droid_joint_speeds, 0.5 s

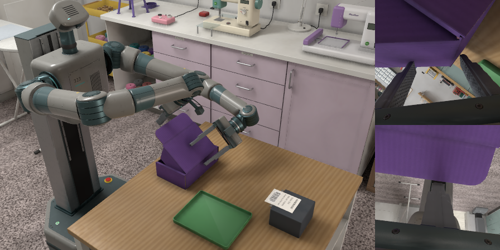R joints 103 13 -97 76 -41 104 71, 519 -11 202, -62 5 -79, -9 -100 0, 0. L joints 76 17 -74 45 141 -90 -43, 691 3 97, -42 -84 -35, 71 -6 -70, 83. Torso joints 574. Base. Camera 1312 -1033 993, -46 71 -53, 85 53 -3

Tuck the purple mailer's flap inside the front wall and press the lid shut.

[-0.05, -0.09, -0.01, -0.18, 0.00, 0.07, -0.07, 1.00, 0.00, 0.00, 0.00, -0.01, 0.00, 0.00, 0.00, 0.35, 0.000, 0.000, 0.000, 0.000]
